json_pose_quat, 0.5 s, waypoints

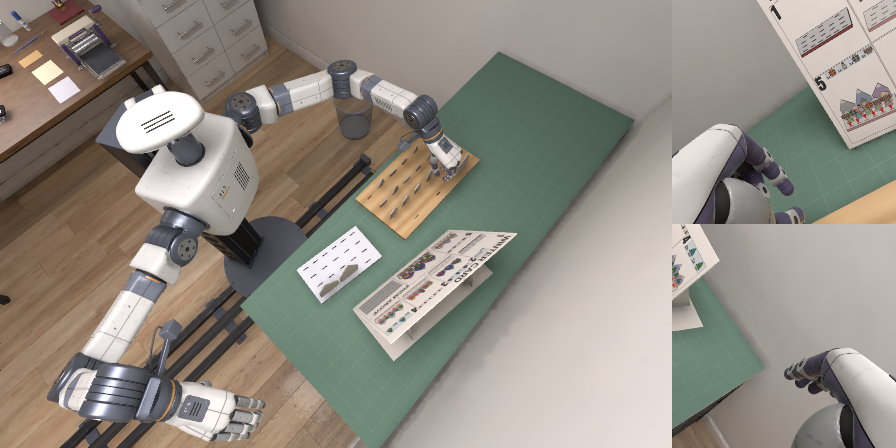R 402 -478 1164, 0 0 -100, 100 0 0, 96, tips 15 -12 123, 21 106 124, 4 106 125, -13 107 122, -28 104 102. L 695 259 956, 9 -4 -99, -92 37 -10, 4, tips 15 -33 124, 16 -60 125, 7 -44 74, -10 -40 66, -22 -38 59. Base. Camera 629 -346 1877, -19 35 -92, 94 32 -8
{"right": {"position": [0.402, -0.478, 1.164], "rotation": [0.000, 0.707, 0.707, 0.000], "gripper": 0.096, "thumb": [0.015, -0.012, 0.123], "index": [0.021, 0.106, 0.124], "middle": [0.004, 0.106, 0.125], "ring": [-0.013, 0.107, 0.122], "little": [-0.028, 0.104, 0.102]}, "left": {"position": [0.695, 0.259, 0.956], "rotation": [0.027, -0.558, 0.828, -0.044], "gripper": 0.004, "thumb": [0.015, -0.033, 0.124], "index": [0.016, -0.060, 0.125], "middle": [0.007, -0.044, 0.074], "ring": [-0.010, -0.040, 0.066], "little": [-0.022, -0.038, 0.059]}, "base": [0.000, 0.000, 0.000]}

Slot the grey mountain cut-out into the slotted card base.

{"left": {"position": [0.767, 0.390, 0.943], "rotation": [0.024, -0.570, 0.820, -0.041], "index": [0.016, -0.060, 0.126], "middle": [0.007, -0.043, 0.074], "little": [-0.021, -0.038, 0.059]}}
